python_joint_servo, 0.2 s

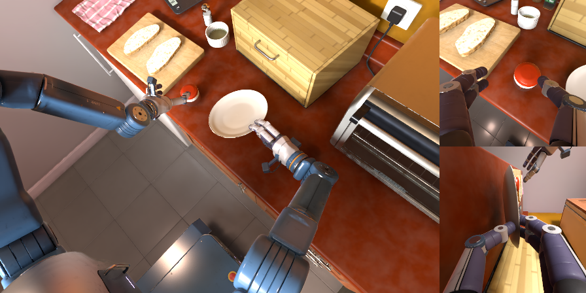R joints 103 -12 58 96 -71 -135, 669 115 87, 10 97 -21, 2 21 98, 0, tips 0 -4 142, 12 10 147, -12 10 147. L joints 146 34 124 -146 -45 -133, 585 407 96, 67 37 -65, 48 -88 0, 82, tips 0 50 146, 12 -49 147, -12 -49 147. Torso joints 763. Camera 431 -123 830, 15 35 -92, 69 -71 -15
right.servo_j([1.795, -0.217, 1.007, 1.680, -1.238, -2.353])
right.gripper.move(0.000)
right.move_thumb(0.000, -0.004, 0.142)
right.move_index(0.012, 0.010, 0.147)
right.move_middle(-0.012, 0.010, 0.147)
left.servo_j([2.553, 0.591, 2.166, -2.554, -0.778, -2.314])
left.gripper.move(0.082)
left.move_thumb(0.000, 0.050, 0.146)
left.move_index(0.012, -0.049, 0.147)
left.move_middle(-0.012, -0.049, 0.147)
torso.move(0.763)

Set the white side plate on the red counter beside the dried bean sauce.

right.servo_j([1.802, -0.247, 0.980, 1.582, -1.121, -2.280])
right.move_thumb(0.000, 0.011, 0.135)
right.move_index(0.012, -0.015, 0.132)
right.move_middle(-0.012, -0.016, 0.131)
left.servo_j([2.554, 0.590, 2.168, -2.554, -0.779, -2.313])
left.gripper.move(0.083)
left.move_thumb(0.000, 0.051, 0.146)
left.move_index(0.012, -0.050, 0.147)
